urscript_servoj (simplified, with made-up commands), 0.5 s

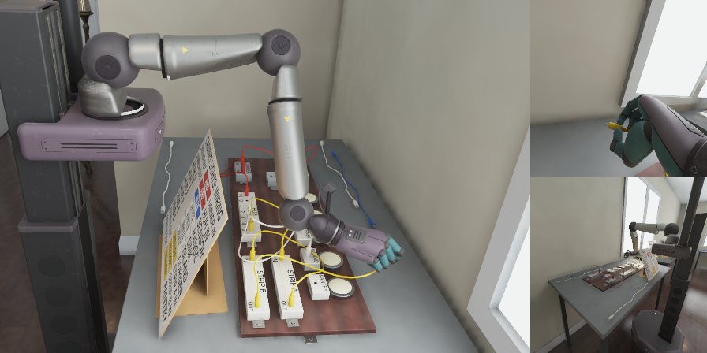R joints -3 86 -32 89 5 -57 60, 656 -204 892, 61 8 -79, 66 -59 46, 1, tips 18 35 106, 19 56 107, 6 45 63, -10 42 57, -22 41 52. Torso joints 852. Base. Camera 265 -984 1510, 12 88 -46, 99 -10 6
servoj([-0.0536, 1.4982, -0.5592, 1.5544, 0.0811, -0.9938, 1.0532])
rq_move(252)
set_thumb([0.018, 0.035, 0.106])
set_index([0.019, 0.056, 0.107])
set_middle([0.006, 0.045, 0.063])
set_ring([-0.010, 0.042, 0.057])
set_little([-0.022, 0.041, 0.052])
set_torso([0.852])
set_base([0.000, 0.000, 0.0000])

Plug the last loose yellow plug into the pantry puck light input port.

servoj([-0.3544, 1.4686, -0.6747, 1.6696, 0.9750, -0.6372, 0.3858])
rq_move(255)
set_thumb([0.019, 0.042, 0.103])
set_index([0.020, 0.049, 0.105])
set_ring([-0.010, 0.042, 0.056])
set_little([-0.022, 0.042, 0.052])
set_base([0.000, 0.000, -0.0001])
